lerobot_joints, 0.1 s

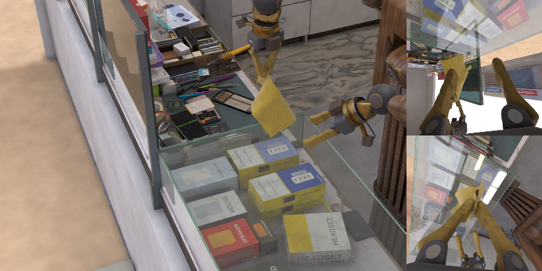R joints 124 4 63 56 -51 -92 -55, 547 -49 407, 0 -5 -100, -98 -17 0, 2. L joints 100 60 85 125 -106 -44 39, 494 139 321, 54 -53 -65, 61 78 -14, 70. Torso joints 438. Camera 1174 1350 1365, -24 -76 -61, -94 34 -5
{"right_j1.pos": 124.4, "right_j2.pos": 3.6, "right_j3.pos": 62.7, "right_j4.pos": 56.2, "right_j5.pos": -51.2, "right_j6.pos": -92.4, "right_j7.pos": -55.4, "right_grip.pos": 2, "left_j1.pos": 100.4, "left_j2.pos": 60.5, "left_j3.pos": 84.9, "left_j4.pos": 124.5, "left_j5.pos": -105.6, "left_j6.pos": -44.0, "left_j7.pos": 38.7, "left_grip.pos": 70, "t1.pos": 438.4}

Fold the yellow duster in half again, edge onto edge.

{"right_j1.pos": 125.8, "right_j2.pos": -1.6, "right_j3.pos": 59.5, "right_j4.pos": 55.7, "right_j5.pos": -56.3, "right_j6.pos": -94.8, "right_j7.pos": -60.0, "right_grip.pos": 0, "left_j1.pos": 93.6, "left_j2.pos": 61.3, "left_j3.pos": 84.5, "left_j4.pos": 125.9, "left_j5.pos": -111.4, "left_j6.pos": -33.5, "left_j7.pos": 32.1, "left_grip.pos": 70, "t1.pos": 440.4}
